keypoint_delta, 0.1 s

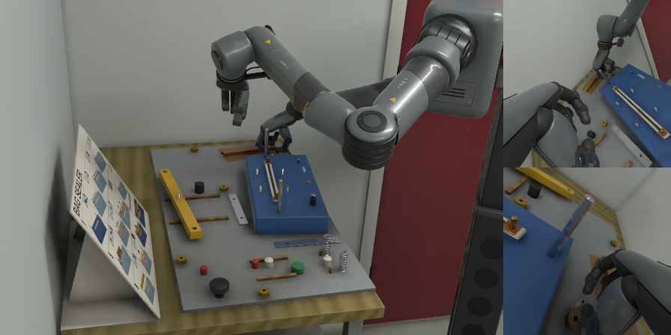R 89 795 1743, 0 100 0, -99 0 12, 4, tips 17 32 107, 25 61 109, 6 44 74, -13 40 66. L -12 556 1387, 0 100 0, -1 0 -100, 10, tips 17 -28 108, 26 -65 110, 6 -44 75, -13 -40 66. Base. Camera 840, 1 44 90, 100 -3 0

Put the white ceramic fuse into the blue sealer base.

R500512500495500501504500499t500500500i500500500m500500499r500500500 L500500500500500504500500495t500500500i500500500m500500500r500500500 B500500500
